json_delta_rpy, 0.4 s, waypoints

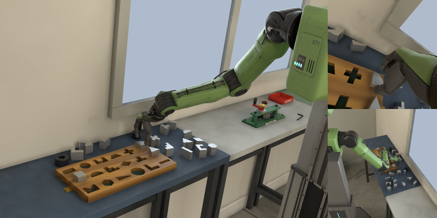R 350 -521 67, 0 -4 -100, 10 -99 4, 46, tips 15 16 125, 23 77 126, 6 77 126, -10 40 66. Camera 977 817 786, -43 -82 -37, -90 42 12

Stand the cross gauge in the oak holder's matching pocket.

{"arm": {"position": {"x": -0.1, "y": 0.0, "z": 6.7}, "rotation": {"roll": -0.3, "pitch": -0.1, "yaw": 0.0}, "grip": 0.48, "thumb": {"thumb_x": 0.0, "thumb_y": -0.2, "thumb_z": 0.1}, "index": {"index_x": 0.0, "index_y": -0.1, "index_z": 0.0}, "middle": {"middle_x": 0.0, "middle_y": -0.1, "middle_z": 0.0}, "ring": {"ring_x": 0.0, "ring_y": 0.0, "ring_z": 0.1}}}
